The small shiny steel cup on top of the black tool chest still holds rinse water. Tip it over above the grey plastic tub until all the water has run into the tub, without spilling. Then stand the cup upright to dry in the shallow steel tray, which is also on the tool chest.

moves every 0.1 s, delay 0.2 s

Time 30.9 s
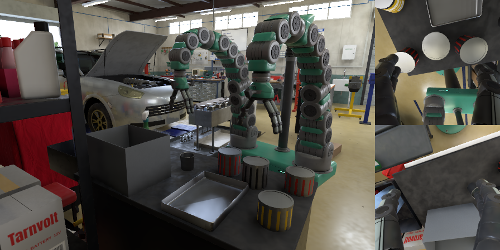C514 R493552533500600500564500424126t500425646i512574647m488574647e541475573 L562552451500600500436500576126t500575645i512426647m488426647e609475491

hold
R500501498500502499500t500506500i500494500m500494500
R500502496499504497500t500512500i500489500m500489500
R501505492499509494500t500511500i500489500m500489500
R502509487498514491500t500509499i500490499m500490499
R502512481497519487500t500507500i500490500m500490500
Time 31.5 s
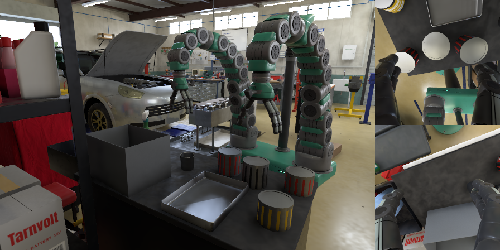C514 R493552531503600499561497421114t500434646i512565647m488565647e539476573 L562552451500600500436500576126t500575645i512426647m488426647e609475491

R502513477497523485500t500506500i500496500m500496500
R502515475497524484500t500505500i500496500m500496500
R503516474496525484500t500504501i500492500m500492500
R503515473496525484500t500497500i500498500m500498500
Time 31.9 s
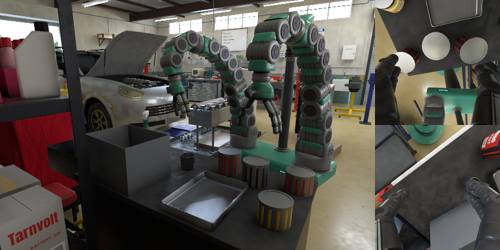C514 R494557523521598492533485407096t500443646i512556647m488556647e528481570 L562552451500600500436500576126t500575645i512426647m488426647e609475491

R503516473496525484500t500501500
R503517474496525484500t500512500i500492500m500492500
R504515475496525484500t500503500i500501500m500501500
R504514475495525484500
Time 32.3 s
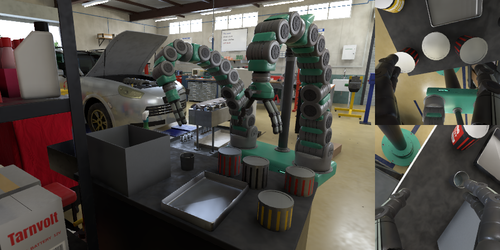C514 R496564511537590477493477403092t500444646i512553647m488553647e516489568 L562552451500600500436500576126t500575645i512426647m488426647e609475491

R504514477495525484500t500495499
R503514479495526484500
R504513482496526484500
R503512484496525485500
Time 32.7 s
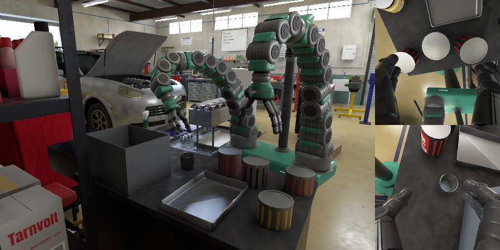C514 R498570500546578457453479414090t500446646i512553647m488553647e509496572 L562552451500600500436500576126t500575645i512426647m488426647e609475491

R503512486496525485500
R502511490496524486500
R502510494497522487500
R502507497497517490500
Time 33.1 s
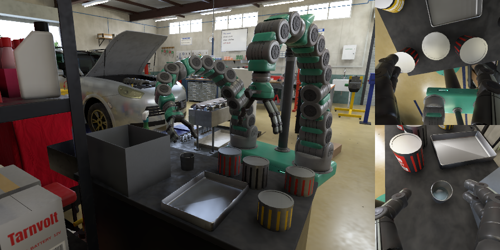C514 R499575493543564436422490438091t500445645i512553647m488553647e507502578 L562552451500600500436500576126t500575645i512426647m488426647e609475491

R501503499498511494500
R501502500499505497500
R500501500500502499500
hold
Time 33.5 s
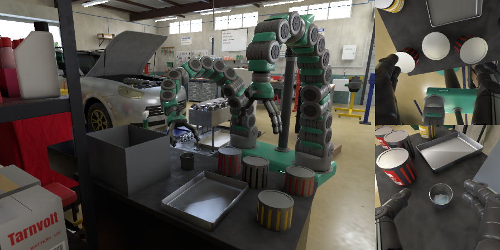C514 R499578491536557426410500456091t500445645i512553647m488553647e507506586 L562552451500600500436500576126t500575645i512426647m488426647e609475491

hold
R499504499
R500509497
R500515495
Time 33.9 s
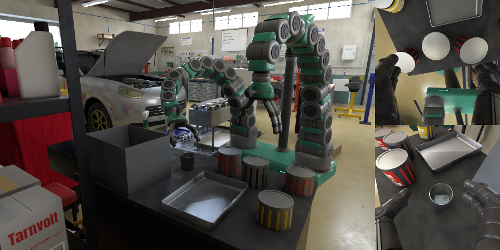C514 R499578491535556425410500457091t500445645i512553647m488553647e507506586 L562552451500600500436500576126t500575645i512426647m488426647e609475491

R499518494
R499520493
R501520493t500503500i500498500m500498500
R502520494t500506500i500499500m500499500
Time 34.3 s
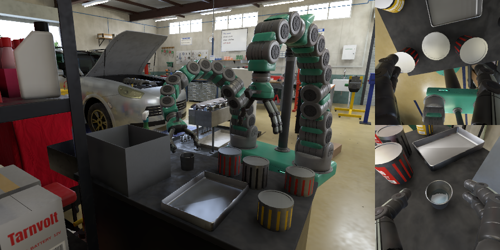C514 R499585489535556425410500457091t500445645i512553647m488553647e505510584 L562552451500600500436500576126t500575645i512426647m488426647e609475491

R502520495t500510500i500496500m500496500
R502517496t500504500i500496500m500496500
R502514497i500496500m500496500
R502509498i500496500m500496500
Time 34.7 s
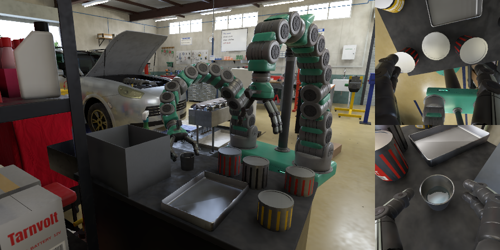C514 R499593486536556425410500457081t500453645i512551647m488551647e503516582 L562552451500600500436500576126t500575645i512426647m488426647e609475491

R501505499t500501500i500496500m500496500
R501502500i500496500m500496500
Rt500499500i500499500m500499500
R500500500t500504500i500496500m500496500
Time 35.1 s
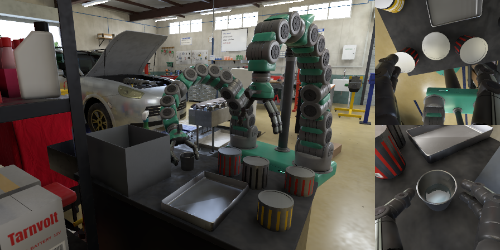C514 R500597485535557425410500457077t500453645i512546647m488546647e502519580 L562552451500600500436500576126t500575645i512426647m488426647e609475491

Rt500501500i500498500m500498500
Rt500506500i500493500m500493500
Rt500510500i500489500m500489500
Rt500512500i500488500m500488500
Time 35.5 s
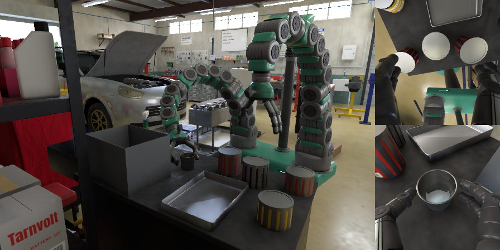C514 R500597485535557425410500457072t500455645i512543647m488543647e501519580 L562552451500600500436500576126t500575645i512426647m488426647e609475491

Rt500504500i500499500m500499500
Rt500507499i500494499m500495499
Rt500511498i500491498m500491498
Rt500515497i500487498m500488498
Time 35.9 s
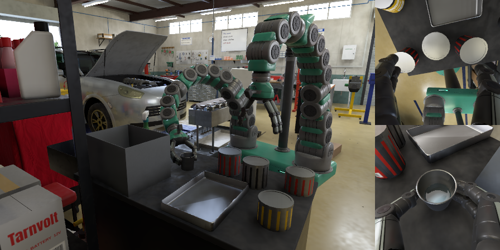C514 R500597485535557425410500457054t500464646i512535647m488535647e501519580 L562552451500600500436500576126t500575645i512426647m488426647e609475491

hold
Rt500516497i500486498m500488498
Rt500516496
hold
